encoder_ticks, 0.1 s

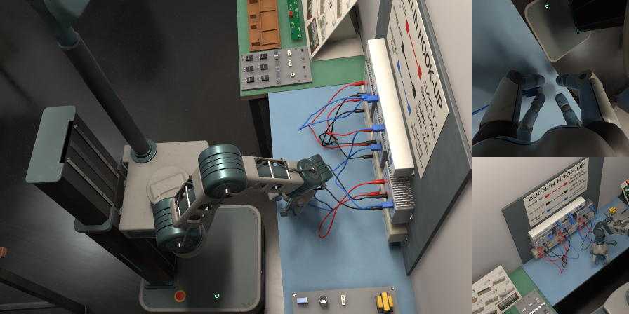R joints 68 -81 30 108 -25 55 -73, 399 11 41, -32 18 -93, -23 94 25, 36, tips 0 -27 158, 28 0 158, 0 28 157, -28 0 158. Torso joints 528. Base. Camera 469 -579 1377, -15 48 -87, 99 3 -16
2817,1126,2389,3278,1760,2677,1219,36,0,-27,158,28,0,158,0,28,157,-28,0,158,528,0,0,2048

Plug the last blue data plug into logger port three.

2806,1161,2411,3243,1763,2694,1200,36,0,-28,158,28,0,158,0,27,158,-28,0,158,528,0,0,2048
